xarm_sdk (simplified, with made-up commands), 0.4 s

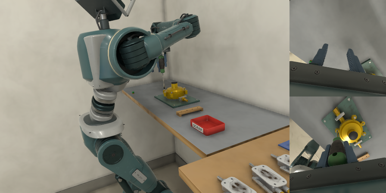R 372 130 211, 1 -3 -100, 86 -51 2, 32. L 483 402 135, 1 0 -100, 50 -87 0, 50. Base. Camera -234 -866 380, 41 87 -29, 88 -45 -11
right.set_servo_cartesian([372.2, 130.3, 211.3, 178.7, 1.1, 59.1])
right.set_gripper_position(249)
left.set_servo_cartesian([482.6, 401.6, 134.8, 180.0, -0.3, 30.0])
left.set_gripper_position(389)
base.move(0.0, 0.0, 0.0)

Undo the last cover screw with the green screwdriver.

right.set_servo_cartesian([372.6, 130.5, 216.4, 178.7, 1.3, 47.7])
right.set_gripper_position(0)
left.set_servo_cartesian([482.9, 401.7, 134.5, 180.0, -0.3, 30.0])
base.move(-0.1, 0.0, 0.0)
